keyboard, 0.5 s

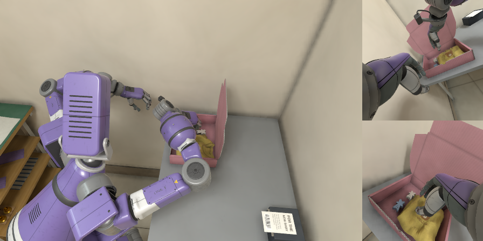R 42 869 753, 2 98 22, 97 -7 21, 36, tips 15 22 124, 21 72 125, 4 72 125, -13 73 122. L -176 839 836, 27 96 3, -95 28 -11, 29, tips 15 -25 124, 21 -69 126, 4 -69 125, -13 -70 122. Base. Camera 1002, 1 74 67, 100 -1 0

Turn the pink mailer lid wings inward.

R> a1 B -13 8 -5.3
